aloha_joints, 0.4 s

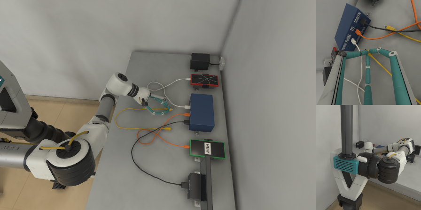R joints 98 13 -114 104 36 -80 -69, 722 69 41, 74 -7 -67, -67 5 -74, 5, tips 0 -6 198, 9 3 199, -10 3 199. Torso joints 253. Base. Camera 684 -376 781, -2 54 -84, 100 -2 -3
[1.713, 0.223, -1.983, 1.815, 0.635, -1.396, -1.197, 0.03, 0.000, -0.006, 0.198, 0.009, 0.003, 0.199, -0.010, 0.003, 0.199, 0.253, 0.000, 0.000, 0.000]

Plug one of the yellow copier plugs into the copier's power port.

[1.733, 0.119, -1.964, 1.684, 0.686, -1.399, -1.213, 0.00, 0.000, -0.003, 0.197, -0.005, -0.001, 0.193, 0.004, -0.001, 0.194, 0.253, 0.000, 0.000, 0.000]
